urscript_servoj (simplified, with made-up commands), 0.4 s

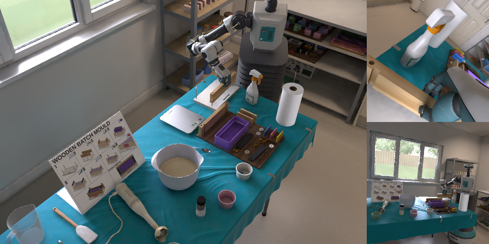R joints 15 54 135 84 -85 -19, 393 -226 111, -1 4 -100, 42 91 3, 14, tips 15 32 124, 23 61 126, 6 61 125, -10 43 56, -22 42 51. Torso joints 238. Base. Camera 2222 -125 1434, -73 -14 -67, -19 98 0
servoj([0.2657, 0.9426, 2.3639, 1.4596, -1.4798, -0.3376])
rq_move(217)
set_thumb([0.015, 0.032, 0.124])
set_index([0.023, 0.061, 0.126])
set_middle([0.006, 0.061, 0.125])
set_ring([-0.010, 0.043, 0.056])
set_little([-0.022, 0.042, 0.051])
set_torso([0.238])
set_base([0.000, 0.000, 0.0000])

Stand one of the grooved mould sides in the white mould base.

servoj([0.2027, 0.8539, 2.3455, 1.3570, -1.4964, -0.4061])
rq_move(254)
set_thumb([0.018, 0.055, 0.115])
set_index([0.021, 0.047, 0.121])
set_middle([0.006, 0.051, 0.120])
set_ring([-0.010, 0.044, 0.056])
set_base([0.000, 0.000, 0.0003])
